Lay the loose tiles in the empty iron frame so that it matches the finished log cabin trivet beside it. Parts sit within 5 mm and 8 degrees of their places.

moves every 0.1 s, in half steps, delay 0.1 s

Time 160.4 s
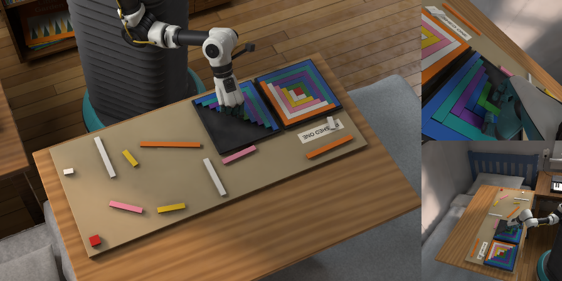C560 R535885504500600500543500410013t518527607i517567608m506543574r490540566l478539560e460863565

R481468460500498500500
R466468430500496500500
R450474403500494500500i500501499
R440484386500492500500
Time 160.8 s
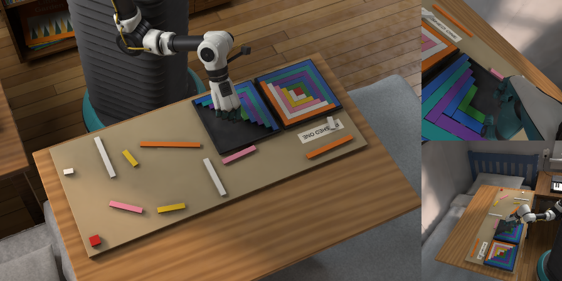C560 R531880494500600500544500410021t517522607i517572608m506543574r490540566l478539560e457862555

R437490381500492500500
R439494381500492500500
R439494381498494500500
R440494380498494500500
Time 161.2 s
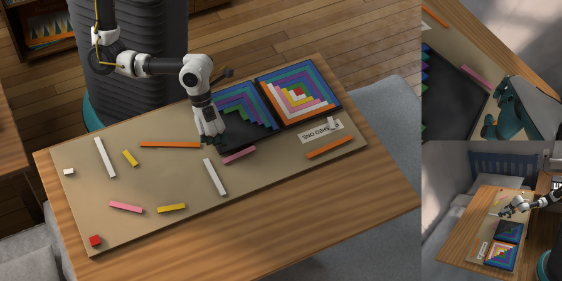C560 R519879471499600500549501413021t517522607i517572607m506543574r490540566l478539560e439854529

R440496380500494498500
R440496380500492498500
R439496381500492500500
R440494380498492500500
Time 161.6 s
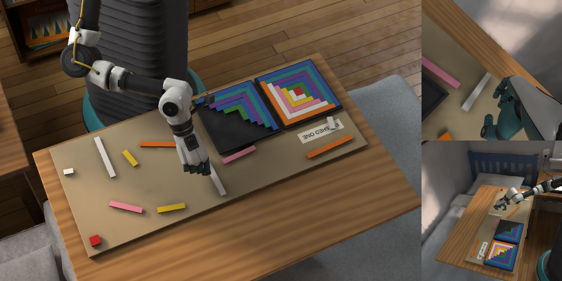C560 R507879447500600501553501415021t517522607i517572607m506543574r490540566l478539560e424836510

R440496380498494500500
R440496380498494500500
R440496380498494500500
R446498394498494500500
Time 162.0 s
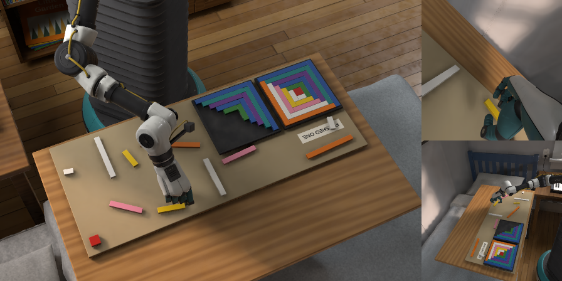C560 R495879424500600501557501418021t517522607i517572607m506543574r490540566l478539560e423826502

R457506417498494500500
R475512452
hold
hold
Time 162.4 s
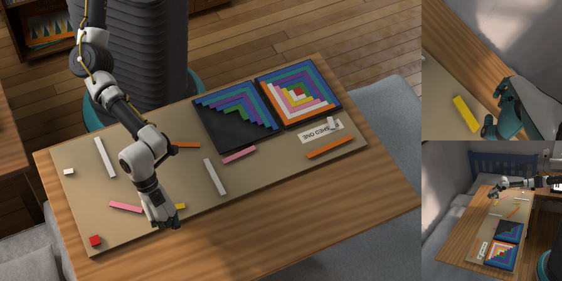C560 R488880409500600500559500420021t517522607i517572607m506543574r490540566l478539560e434824499

hold
hold
hold
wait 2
R500496506
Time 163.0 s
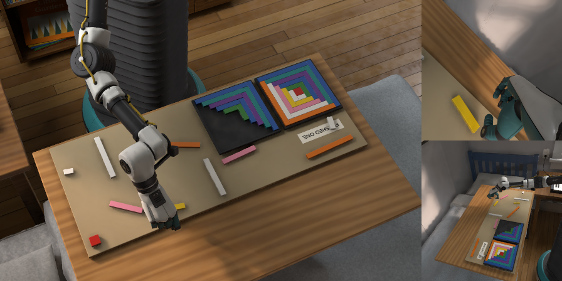C560 R488881409500600500559500420021t517522607i517572607m506543574r490540566l478539560e435824499

hold
hold
hold
B500498495
B501491482
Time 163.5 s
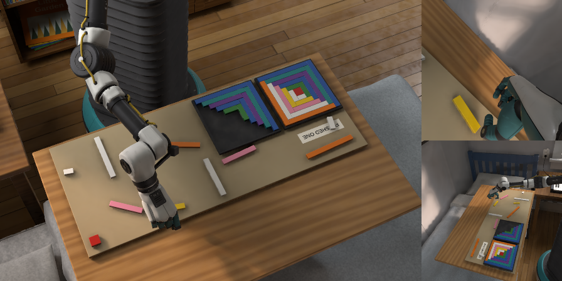C560 R488881409500600500559500420021t517522607i517572607m506543574r490540566l478539560e435824499

B501483463
B502476448
B502474443
B502476448
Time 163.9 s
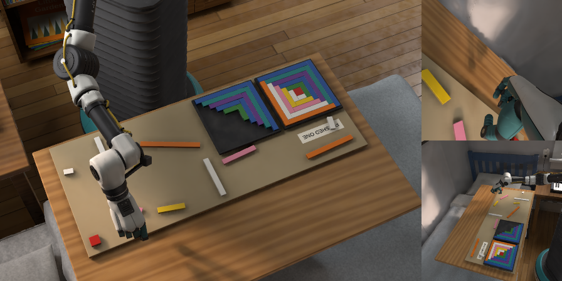C560 R463881399500600500550500413021t517522607i517572607m506543574r490540566l478539560e424824496

B501482461
B500491480
R503488511
hold
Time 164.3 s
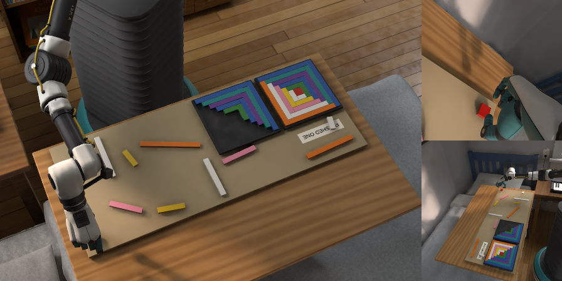C560 R441881393501600500542500409021t517522607i517572607m506543574r490540566l478539560e407824493

hold
hold
hold
hold
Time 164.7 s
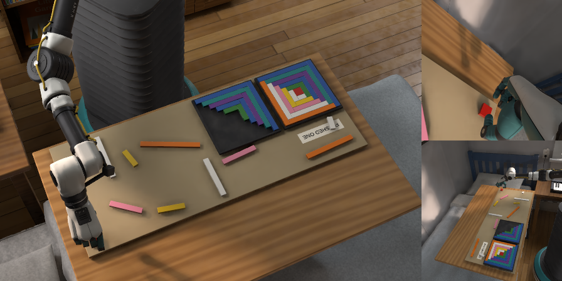C560 R441881394500600500542500409021t517522607i517572607m506543574r490540566l478539560e407824493

hold
hold
hold
hold
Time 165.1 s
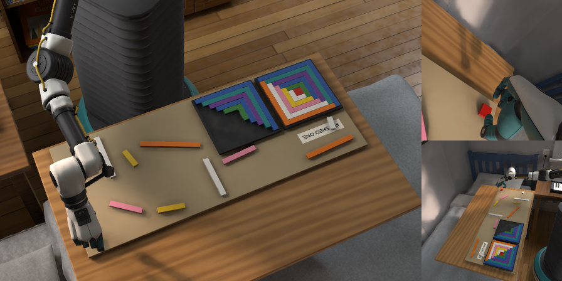C560 R441881394500600500542500409021t517522607i517572607m506543574r490540566l478539560e407824493

R499504504
R501512504
R501514504
R501510504
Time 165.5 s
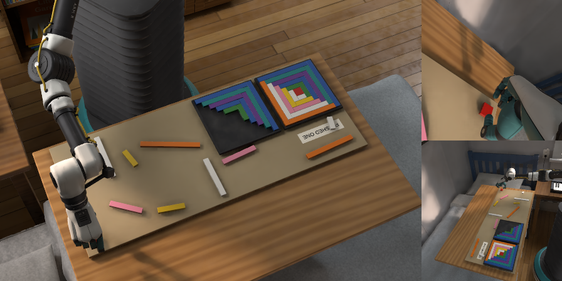C560 R441883394500600500542500409021t517522607i517572607m506543574r490540566l478539560e408825493

hold
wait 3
R499496504
R499502504
R499510504
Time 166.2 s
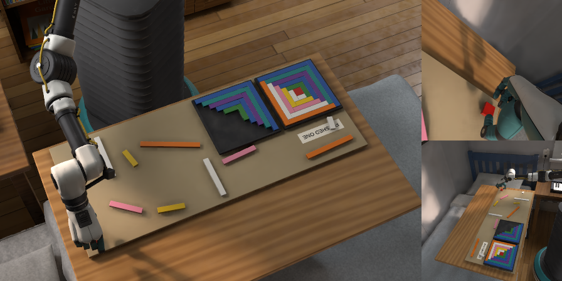C560 R441884394500600500542500409021t517522607i517572607m506543574r490540566l478539560e409825493

R499516504
R501514504
R501510504500498502500
hold
